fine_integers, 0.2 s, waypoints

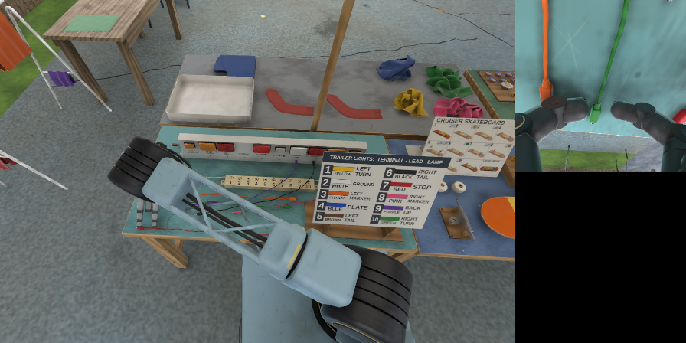R 541 691 863, -8 29 -95, -99 -9 5, 24, tips 0 -25 158, 30 125 157, 0 22 160, -30 125 157. Base. Head -2 57. Camera 11 202 1909, 55 -2 -83, -3 -100 0
54052,69137,86320,-21740,19919,3864,2355,0,-2470,15805,3034,12472,15693,0,2214,16015,-3034,12480,15678,0,0,0,-275,9878

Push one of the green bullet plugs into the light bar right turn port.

54022,69514,85716,-21706,19887,3856,2315,0,-2519,15796,3034,12445,15731,0,2191,16004,-3034,12550,15658,6,0,-2,-289,9874
